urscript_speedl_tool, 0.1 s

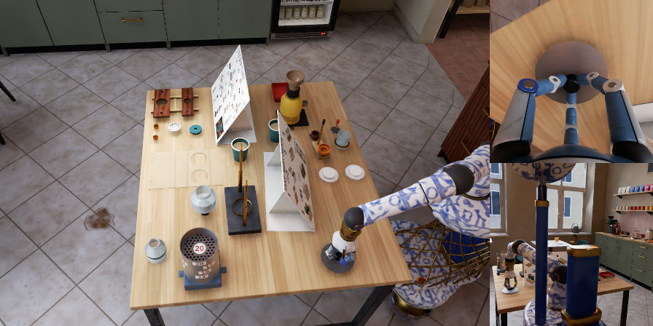R 381 1315 675, -1 100 -1, -71 0 71, 19, tips 0 -17 145, 16 9 145, -16 9 145. Base. Camera 2106, 2 76 65, 100 -2 0

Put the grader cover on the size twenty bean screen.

speedl(in_tool([-0.004, 0.002, -0.119, 0.00, 0.00, 0.00]), a=5)
rq_move(247)
set_thumb([0.000, 0.000, 0.000])
set_index([0.000, 0.000, 0.000])
set_middle([0.000, 0.000, 0.000])
set_base([0.000, 0.000, 0.00])
